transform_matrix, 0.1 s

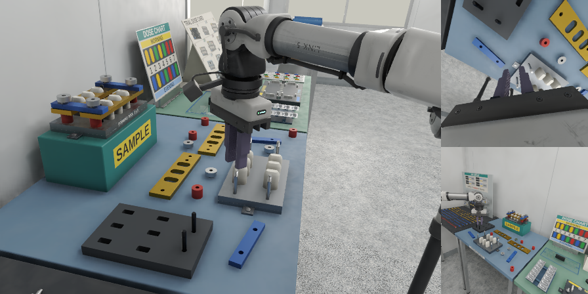R 650 113 131, 0 0 -100, 69 -72 0, 20. Base. Camera 596 683 429, 13 -89 -44, -99 -16 4
matrix: 0.721 0.693 0.001 0.650 0.693 -0.721 -0.003 0.113 -0.001 0.003 -1.000 0.131; gripper: 0.020
base: 0.000 0.000 0.000

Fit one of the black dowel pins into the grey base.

matrix: 0.392 0.920 0.002 0.683 0.920 -0.392 -0.003 0.157 -0.002 0.003 -1.000 0.129
